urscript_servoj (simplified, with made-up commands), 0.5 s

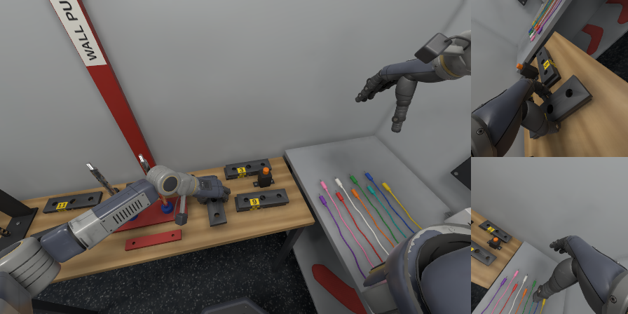R joints 84 87 -46 98 85 -98 11, 418 -420 1147, 0 0 -100, 100 0 0, 96, tips 15 -12 123, 21 106 124, 4 106 125, -13 107 122, -28 104 102. L joints 30 55 -90 82 74 -48 -48, 481 -23 788, 22 -4 -98, -1 100 -4, 52, tips 15 -13 125, 24 -80 126, 6 -80 126, -10 -40 66, -21 -39 59. Torso joints 557. Base. Head -12 48. Camera 110 -19 1417, 66 -14 -74, -22 -98 0
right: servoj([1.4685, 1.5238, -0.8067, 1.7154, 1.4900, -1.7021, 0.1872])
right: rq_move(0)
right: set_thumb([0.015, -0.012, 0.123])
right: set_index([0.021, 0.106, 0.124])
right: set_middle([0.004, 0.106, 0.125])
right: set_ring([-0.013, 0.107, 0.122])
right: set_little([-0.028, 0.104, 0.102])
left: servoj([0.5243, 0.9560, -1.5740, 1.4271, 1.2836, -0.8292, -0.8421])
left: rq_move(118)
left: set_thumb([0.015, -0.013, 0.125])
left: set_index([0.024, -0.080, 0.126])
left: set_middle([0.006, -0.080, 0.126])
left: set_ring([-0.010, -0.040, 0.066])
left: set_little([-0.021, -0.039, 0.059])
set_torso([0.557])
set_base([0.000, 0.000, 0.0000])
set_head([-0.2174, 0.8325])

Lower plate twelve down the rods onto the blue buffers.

right: servoj([1.4694, 1.5237, -0.8062, 1.7160, 1.4904, -1.7023, 0.1871])
left: servoj([0.5255, 0.9568, -1.5739, 1.4286, 1.2821, -0.8309, -0.8404])
left: rq_move(168)
left: set_thumb([0.018, -0.051, 0.114])
left: set_index([0.022, -0.061, 0.122])
left: set_middle([0.006, -0.060, 0.120])
left: set_ring([-0.010, -0.040, 0.063])
left: set_little([-0.020, -0.039, 0.056])
set_base([0.000, 0.000, 0.0001])
